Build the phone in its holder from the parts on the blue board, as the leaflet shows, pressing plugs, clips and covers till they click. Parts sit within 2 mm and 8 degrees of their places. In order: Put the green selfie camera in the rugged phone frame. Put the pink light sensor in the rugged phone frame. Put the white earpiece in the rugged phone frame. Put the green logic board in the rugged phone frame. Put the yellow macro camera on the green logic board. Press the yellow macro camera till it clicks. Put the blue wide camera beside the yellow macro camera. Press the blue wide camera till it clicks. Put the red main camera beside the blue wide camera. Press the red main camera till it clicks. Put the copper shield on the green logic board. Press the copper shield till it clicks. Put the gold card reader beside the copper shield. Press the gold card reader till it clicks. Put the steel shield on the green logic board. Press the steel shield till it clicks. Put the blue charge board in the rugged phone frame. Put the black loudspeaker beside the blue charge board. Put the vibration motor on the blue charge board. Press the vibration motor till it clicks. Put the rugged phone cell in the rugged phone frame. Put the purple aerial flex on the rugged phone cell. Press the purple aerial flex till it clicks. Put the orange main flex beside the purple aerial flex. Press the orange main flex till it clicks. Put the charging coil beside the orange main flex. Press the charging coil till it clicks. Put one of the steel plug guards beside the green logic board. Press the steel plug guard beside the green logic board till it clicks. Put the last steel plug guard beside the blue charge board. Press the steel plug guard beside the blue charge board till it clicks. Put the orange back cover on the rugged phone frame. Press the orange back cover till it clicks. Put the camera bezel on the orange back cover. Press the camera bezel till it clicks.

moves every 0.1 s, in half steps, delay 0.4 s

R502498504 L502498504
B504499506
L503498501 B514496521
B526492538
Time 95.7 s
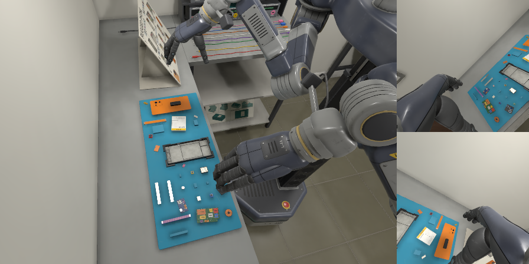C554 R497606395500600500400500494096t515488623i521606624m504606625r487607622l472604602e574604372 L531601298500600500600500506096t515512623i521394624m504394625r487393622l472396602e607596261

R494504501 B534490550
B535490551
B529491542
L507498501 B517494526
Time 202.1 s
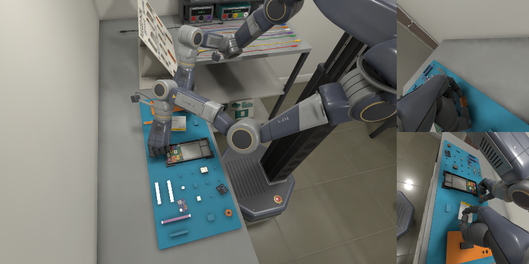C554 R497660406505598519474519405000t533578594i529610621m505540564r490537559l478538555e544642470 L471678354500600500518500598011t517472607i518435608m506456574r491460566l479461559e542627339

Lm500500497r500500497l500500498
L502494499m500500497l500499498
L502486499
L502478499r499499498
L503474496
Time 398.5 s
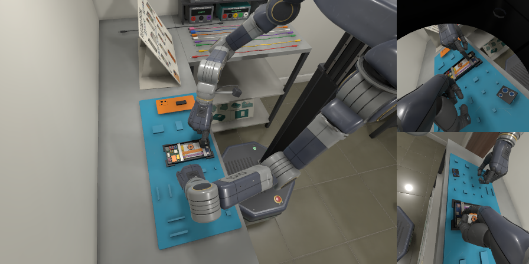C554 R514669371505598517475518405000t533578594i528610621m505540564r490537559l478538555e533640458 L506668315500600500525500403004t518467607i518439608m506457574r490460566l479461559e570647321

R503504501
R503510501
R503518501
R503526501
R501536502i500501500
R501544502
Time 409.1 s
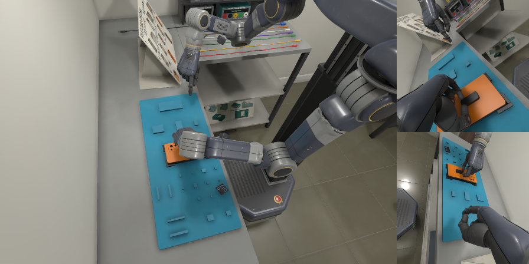C554 R502656426507598518466519408000t533578594i529610621m505540564r490537559l478538555e555636486 L500672353503600498524498403006t518468607i518440608m506455562r490457556l478458551e572649331

hold
Lt500494497i501507497
Lt500498499i500502499
Lt500501500i500499500
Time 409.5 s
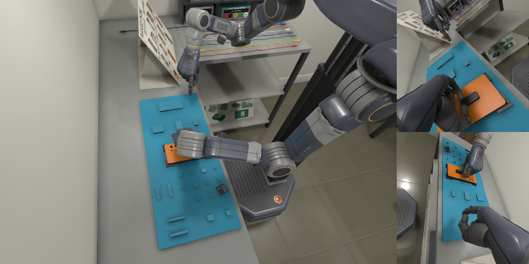C554 R502656426507598518466519408000t533578594i529610621m505540564r490537559l478538555e555636486 L501673353504600498524497403006t518468607i518440608m506455562r490457556l478458551e571649331

Lt500503500i500498500
Li500497500
Lt500501500i500497500m500501503r500501502l500501501
Lt500499500m500501506r500504504l501503503
L502494499t500498499r500501505l500501504
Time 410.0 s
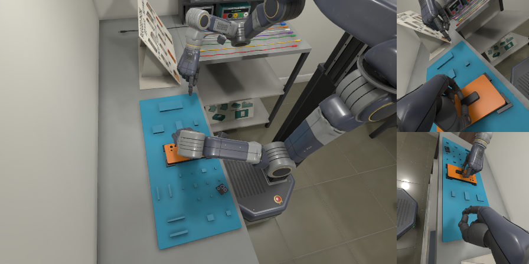C554 R502656426507598518466519408000t533578594i529610621m505540564r490537559l478538555e555636486 L501673353504600498524497403007t518469607i518440608m506455562r490457556l478458551e571649331

L502488499m500500506r500501503l501502504
L502484499m500500506r500499505l501501506
L501484497500502500500m500501505l501501504
L505488493500506500500
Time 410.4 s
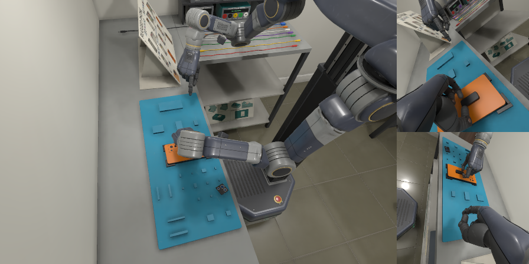C554 R502656426507598518466519408000t533578594i529610621m505540564r490537559l478538555e555636486 L501673353504600498524497403009t518470607i518437608m506456567r490459558l478460553e571649331

L512490488501512497500r500500502l500500501
L517492481503520496500m500500501l500500501
L521492474502526495500r500501501
L523494469502530495500r500501501
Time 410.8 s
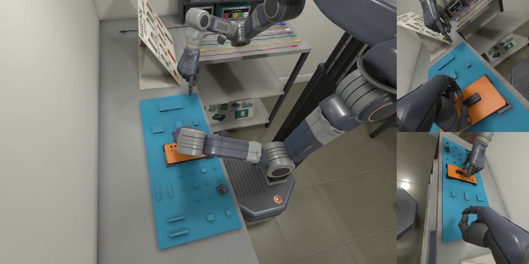C554 R502656426507598518466519408000t533578594i529610621m505540564r490537559l478538555e555636486 L501670352504600498523497403008t518469606i518436608m506456573r490459564l479461558e570649331

L524494466500534496500e484486459
L526494465499534494500e492480424
R503500496 L529496464500534491500e493472408
R502500481 L529500464501534493500e495466411
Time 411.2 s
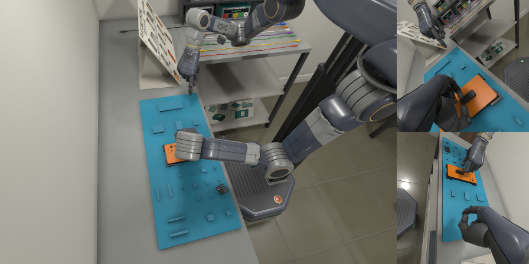C554 R502656426507598518466519408000t533578594i529610621m505540564r490537559l478538555e555636486 L504668349507600498510497401007t518469606i518436608m506457574r490459565l479461559e568648329

R502500463 L530502466499534494500e495462420
R502502444500498500500 L528502466498536492500e493458430
R503504428498496501500 L528502466498536492500e490456438
R500506413499496503500 L528504466498534492500e491456444
